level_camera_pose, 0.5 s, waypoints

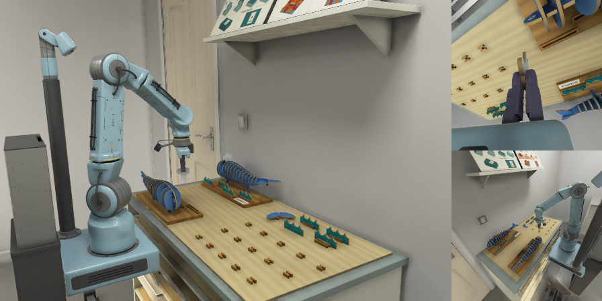R -173 333 1379, 0 100 0, -23 0 97, 4. Base. Camera 1362, 0 19 98, 100 2 0
R457583595500600500477500597004 B500500500

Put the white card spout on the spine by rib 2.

R439585612500600500453500588000
